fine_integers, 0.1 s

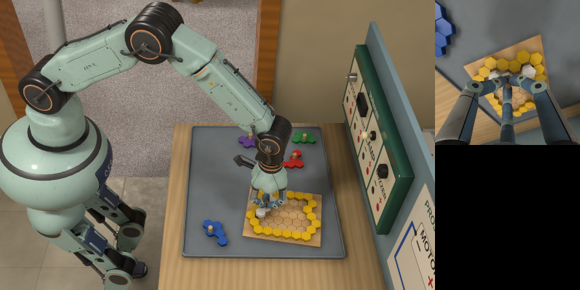R 547 -141 879, 0 0 -100, 84 54 1, 6, tips 0 -11 146, 10 6 146, -10 5 146. Base. Camera 484 -912 1898, -6 69 -72, 100 8 -1
54731,-14060,87918,14983,27589,79,625,0,-1080,14576,997,575,14620,-962,549,14584,0,0,0

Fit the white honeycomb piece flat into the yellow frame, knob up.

54730,-14049,87718,15006,27630,194,0,0,87,13985,-618,-291,13602,538,-256,13679,-1,-4,0
